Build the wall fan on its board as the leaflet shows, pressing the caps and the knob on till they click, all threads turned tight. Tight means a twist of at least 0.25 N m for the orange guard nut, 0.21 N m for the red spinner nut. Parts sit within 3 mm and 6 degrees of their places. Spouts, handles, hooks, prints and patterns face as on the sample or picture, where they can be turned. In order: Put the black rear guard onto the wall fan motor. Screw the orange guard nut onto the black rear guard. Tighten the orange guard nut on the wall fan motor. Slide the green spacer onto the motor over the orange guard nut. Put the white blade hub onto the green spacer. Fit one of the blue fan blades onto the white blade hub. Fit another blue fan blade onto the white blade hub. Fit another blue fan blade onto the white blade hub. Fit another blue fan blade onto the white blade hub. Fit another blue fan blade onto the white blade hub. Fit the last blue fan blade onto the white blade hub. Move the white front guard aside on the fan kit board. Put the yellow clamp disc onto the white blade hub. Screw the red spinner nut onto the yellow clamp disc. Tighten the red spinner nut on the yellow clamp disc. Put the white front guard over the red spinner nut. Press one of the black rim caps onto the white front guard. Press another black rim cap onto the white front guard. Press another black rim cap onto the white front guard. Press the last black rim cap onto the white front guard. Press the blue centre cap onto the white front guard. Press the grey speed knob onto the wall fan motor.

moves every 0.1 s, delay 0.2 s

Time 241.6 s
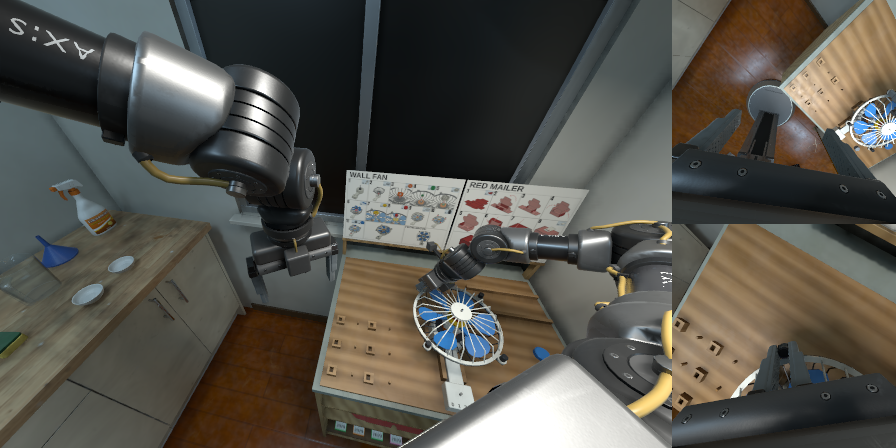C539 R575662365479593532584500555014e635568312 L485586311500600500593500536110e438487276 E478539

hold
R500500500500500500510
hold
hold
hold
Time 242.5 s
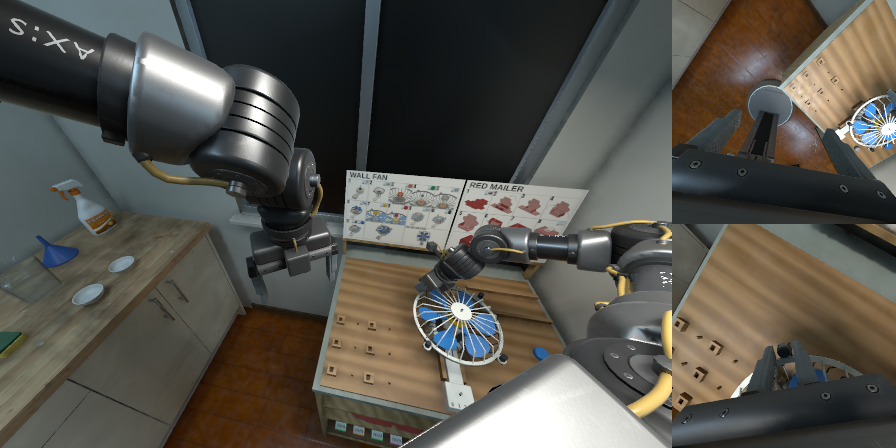C539 R575661365480593530584500555024e634568314 L485586311500600500593500536110e437488276 E478539

R502494498487500491500
R501494498487500490500
R500494500487500491500
R499496501488500491500
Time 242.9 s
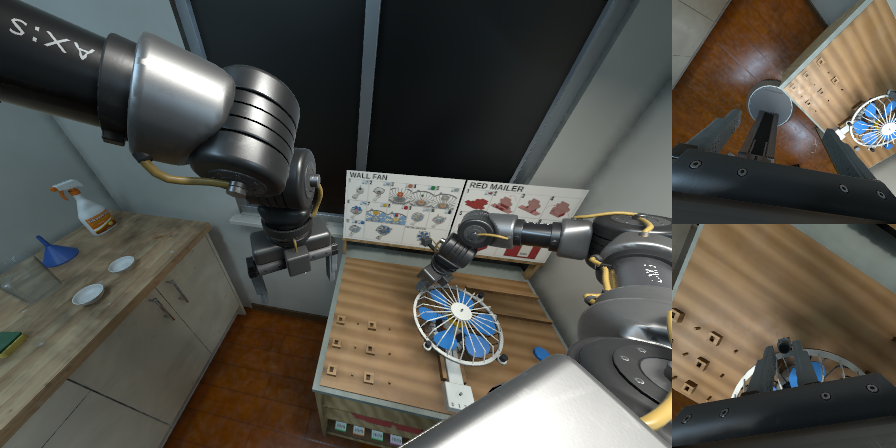C539 R576659364490598515584500555024e627568322 L485586311500600500593500536110e437487276 E478539

R499498502490500493500
hold
hold
hold
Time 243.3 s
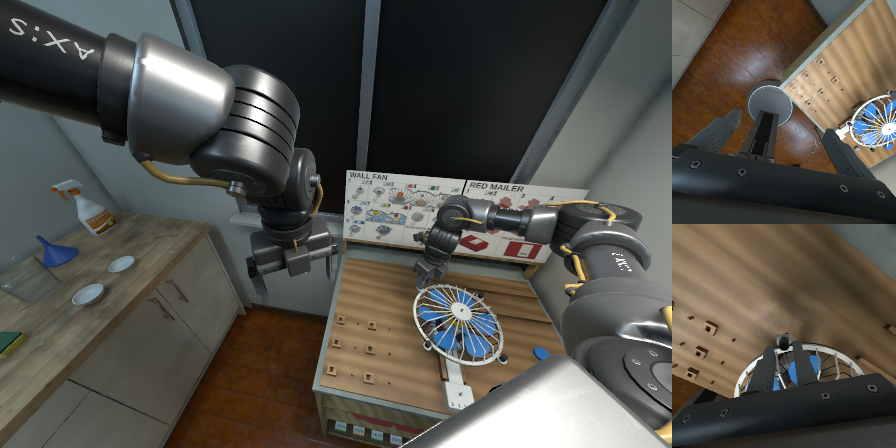C539 R575658364500600500584500555024e619569329 L485586311500600500593500536110e438487276 E478539

hold
hold
R499500500500500500476
hold
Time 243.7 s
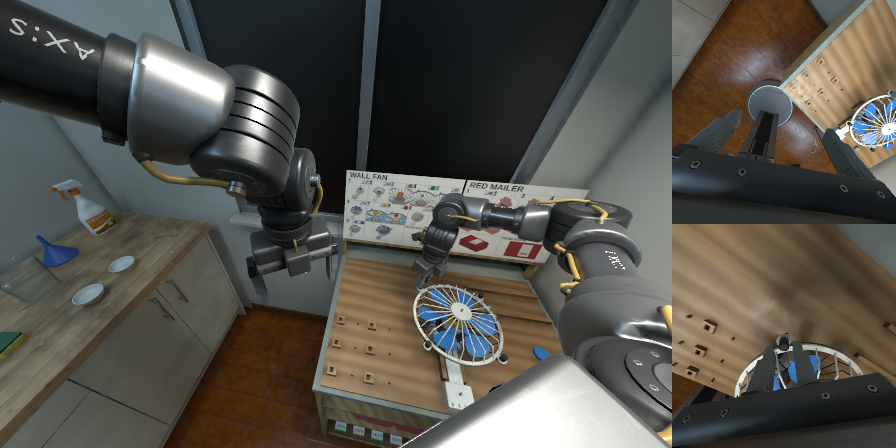C539 R575658365500600500584500555024e619569330 L485586311500600500593500536110e437488276 E478539

hold
hold
hold
hold
